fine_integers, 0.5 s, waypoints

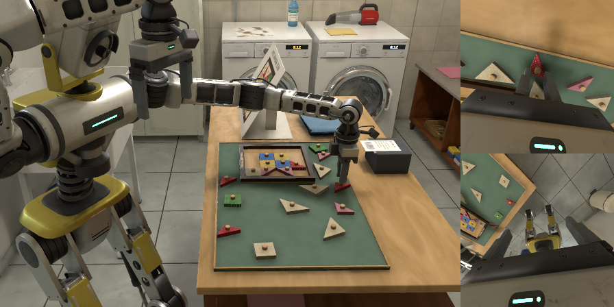R 340 -33 438, 0 0 -100, 0 -100 0, 110. L 512 521 54, 0 0 -100, 57 -82 0, 25. Base. Camera 876 -600 743, -50 72 -48, 83 56 -1
33994,-3300,43821,-31393,16,-12,11000,51243,52089,5379,-29986,-9320,40,2538,0,0,0

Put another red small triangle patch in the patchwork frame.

34001,-3299,43816,-31393,16,-11,11000,51318,52014,3449,-29984,-9325,52,2538,-24,0,1
